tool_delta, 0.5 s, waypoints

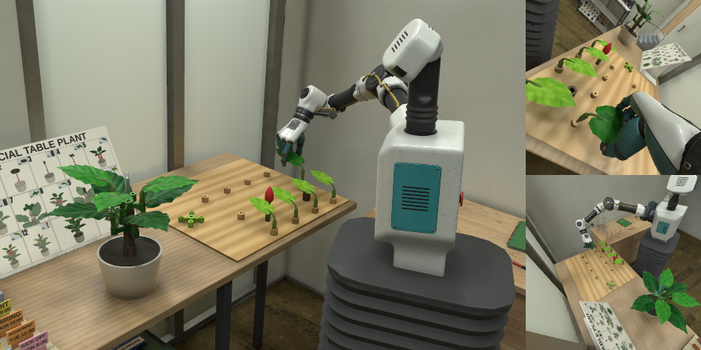R 136 722 1791, -3 100 2, -66 0 -75, 36, tips 15 12 124, 15 81 125, 6 44 64, -10 41 58, -21 41 52. Base. Camera 823, 2 40 92, 100 -6 0

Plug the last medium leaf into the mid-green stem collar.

R438563326503498559485t501505500i500494500m500500500r499501499l500499501 B500500500
